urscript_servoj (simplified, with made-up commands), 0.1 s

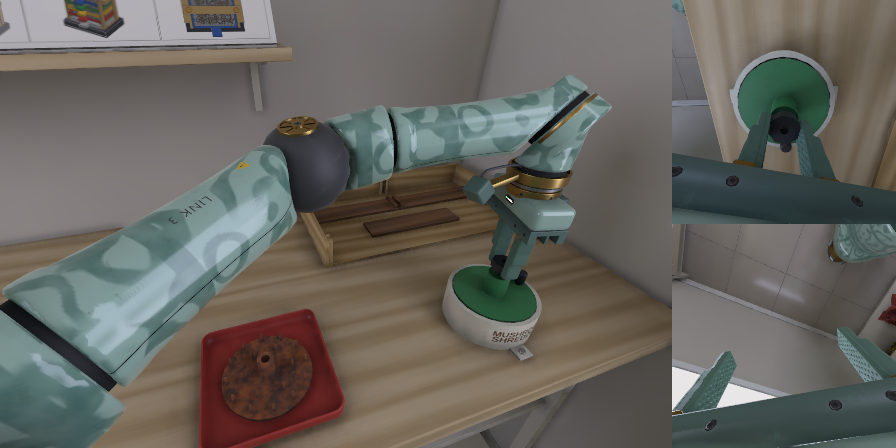R joints 125 15 64 106 18 127 6, 207 -580 1108, 0 0 -100, 0 100 0, 110. L joints 112 9 -91 55 -122 117 138, 623 72 991, 0 0 -100, 76 65 0, 29. Torso joints 241. Base. Head 37 33. Camera 179 53 1296, 67 50 -54, 60 -80 0
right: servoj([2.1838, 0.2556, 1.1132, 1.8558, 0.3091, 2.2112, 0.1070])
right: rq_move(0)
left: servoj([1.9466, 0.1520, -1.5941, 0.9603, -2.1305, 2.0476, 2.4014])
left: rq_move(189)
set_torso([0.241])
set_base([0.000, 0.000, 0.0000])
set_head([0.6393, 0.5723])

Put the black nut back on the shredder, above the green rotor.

left: servoj([1.9614, 0.1613, -1.6315, 0.9795, -2.0702, 2.0004, 1.9711])
left: rq_move(255)
